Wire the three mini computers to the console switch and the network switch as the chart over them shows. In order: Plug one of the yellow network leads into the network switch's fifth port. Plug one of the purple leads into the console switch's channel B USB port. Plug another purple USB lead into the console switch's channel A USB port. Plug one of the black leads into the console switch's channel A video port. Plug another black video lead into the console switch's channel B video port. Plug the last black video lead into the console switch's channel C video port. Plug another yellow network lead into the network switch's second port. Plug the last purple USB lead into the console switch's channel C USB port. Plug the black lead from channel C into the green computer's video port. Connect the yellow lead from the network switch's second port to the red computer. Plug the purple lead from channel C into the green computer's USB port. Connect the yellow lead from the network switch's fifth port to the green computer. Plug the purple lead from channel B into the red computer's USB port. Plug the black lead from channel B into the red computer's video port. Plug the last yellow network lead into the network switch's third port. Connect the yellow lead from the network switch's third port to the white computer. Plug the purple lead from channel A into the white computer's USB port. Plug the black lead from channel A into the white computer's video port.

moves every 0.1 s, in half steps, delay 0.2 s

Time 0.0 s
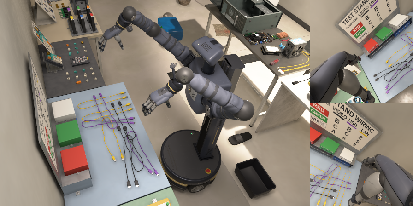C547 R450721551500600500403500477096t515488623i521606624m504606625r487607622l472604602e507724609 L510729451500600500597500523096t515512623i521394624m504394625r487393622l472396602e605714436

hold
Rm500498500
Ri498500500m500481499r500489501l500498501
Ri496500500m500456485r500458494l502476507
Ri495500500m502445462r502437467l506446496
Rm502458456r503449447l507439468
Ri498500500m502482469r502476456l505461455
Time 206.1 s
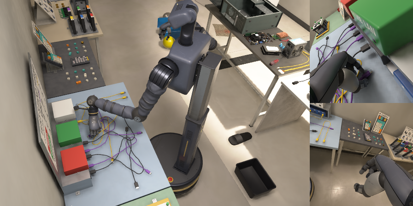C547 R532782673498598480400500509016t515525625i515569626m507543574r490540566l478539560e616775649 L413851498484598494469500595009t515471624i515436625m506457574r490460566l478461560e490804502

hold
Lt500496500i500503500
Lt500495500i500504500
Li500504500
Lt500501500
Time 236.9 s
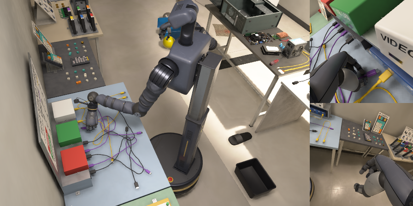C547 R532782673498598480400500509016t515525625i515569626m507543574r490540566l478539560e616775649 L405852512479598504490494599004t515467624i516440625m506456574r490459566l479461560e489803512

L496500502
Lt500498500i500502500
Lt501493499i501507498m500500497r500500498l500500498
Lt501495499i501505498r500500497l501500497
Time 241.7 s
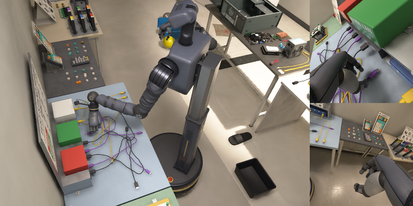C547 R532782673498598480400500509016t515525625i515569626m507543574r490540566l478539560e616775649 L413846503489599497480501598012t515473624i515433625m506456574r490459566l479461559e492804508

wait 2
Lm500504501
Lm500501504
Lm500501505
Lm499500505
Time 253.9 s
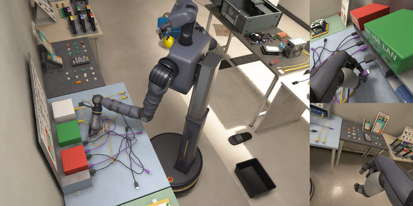C547 R531782673498598480400500509016t515525625i515569626m507543574r490540566l478539560e616775649 L411843493464592484467503594001t516461624i515436625m507455562r490457556l478458550e500806504

L484500495500498500500
L492500496
hold
L500500500
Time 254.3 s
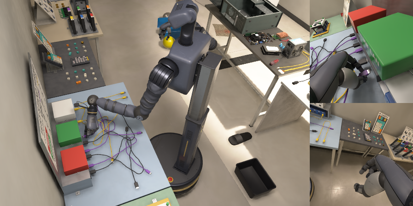C547 R532782673498598480400500509016t515525625i515569626m507543574r490540566l478539560e616775649 L406843491464592482464504593001t516461624i515436625m507455562r490457556l478458550e493804506

hold
L500500500
L500502500
L498504500
hold
L496500498
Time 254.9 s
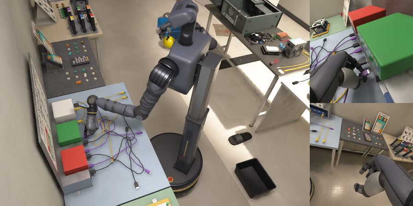C547 R532782673498598480400500509016t515525625i515569626m507543574r490540566l478539560e616775649 L406843491464592482464504593001t516461624i515436625m507455562r490457556l478458550e492804506

hold
L496500498
L494500496
L492498496
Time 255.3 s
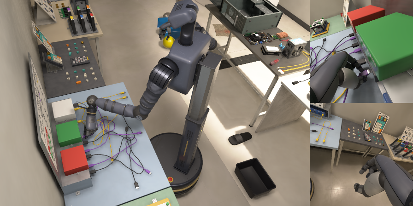C547 R532782673498598480400500509016t515525625i515569626m507543574r490540566l478539560e616775649 L405843491464592482464504593001t516461624i515436625m507455562r490457556l478458550e492804506

L492498498t503484494i503517495
L492500498t504481493i504521493
Lt505478491i504524491
Lt505475489i505527489
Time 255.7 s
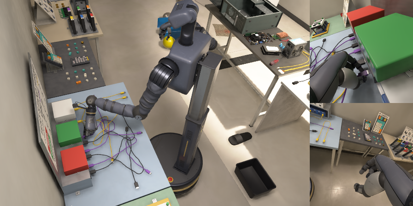C547 R532782673498598480400500509016t515525625i515569626m507543574r490540566l478539560e616775649 L404843490465592482464505593000t515460624i515435625m507455562r490457556l478458550e490804506

Lt505472487i505530487
Lt506470485i507532485
hold
L494500500502500498500
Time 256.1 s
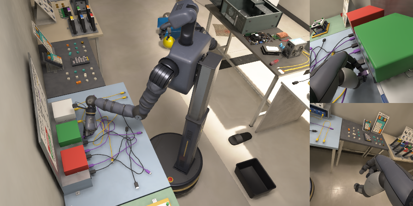C547 R532782673498598480400500509016t515525625i515569626m507543574r490540566l478539560e616775649 L404843490465592482464505593000t515460624i515435625m507455562r490457556l478458550e490804506

L492498500502500494500
L492498500502500494500
L492500500504502494500
L490500498504502492500
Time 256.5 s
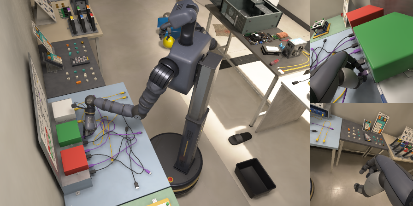C547 R532782673498598480400500509016t515525625i515569626m507543574r490540566l478539560e616775649 L404843490468593483464505593000t515460624i515435625m507455562r490457556l478458550e489803506

L490500498502500494500
L488500499500500496500
L486500499
L484500501502502500500
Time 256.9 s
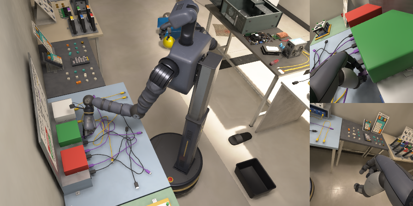C547 R532782673498598480400500509016t515525625i515569626m507543574r490540566l478539560e616775649 L404843490473595484464505593000t515460624i515435625m507455562r490457556l478458550e486802507

L480500501
L478500499
L476500497
L474502497
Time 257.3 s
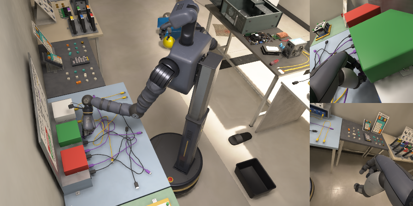C547 R532782673498598480400500509016t515525625i515569626m507543574r490540566l478539560e616775649 L403843490474595485464505593000t516459624i515434625m507455562r490457556l478458550e485802507

L474502499t504470485i506533486
L478502501500502502500
hold
hold
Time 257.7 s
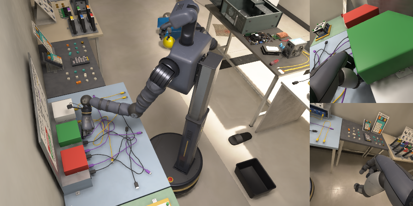C547 R532782673498598480400500509016t515525625i515569626m507543574r490540566l478539560e616775649 L401843490474595484463505593000t512456623i515432626m507455562r490457556l478458550e483801507

hold
L490500500500502502500t504486494i503519494
L496500500500500500500t500501500i500501500
L498500500t500501500i500499500
Lt500503500i500498500
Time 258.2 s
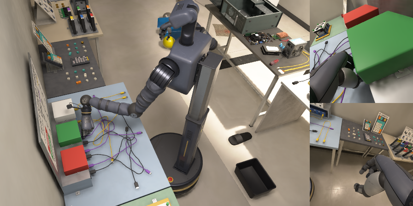C547 R532782673498598480400500509016t515525625i515569626m507543574r490540566l478539560e616775649 L401843490474595484463506593000t512456623i514431626m507455562r490457556l478458550e483801507

Lt500503500i500497500
L502498502t501513501i501494500m500501503r500501502l500501501
L504494502t502515501i501495499m500501507r500503503l501502505
L508490502t503513501i501500499m500501509r500502506l500502504
